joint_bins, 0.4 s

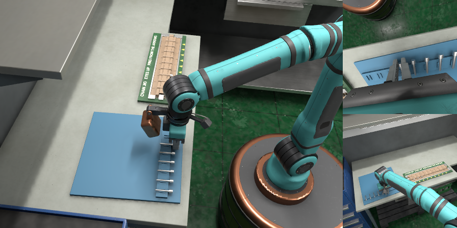R joints -15 -4 110 0 74 22, 589 141 27, 0 0 -100, 12 99 0, 9. Camera 684 813 896, -7 -68 -73, -100 6 5

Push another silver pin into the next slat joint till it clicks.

133 124 123 128 136 123 0
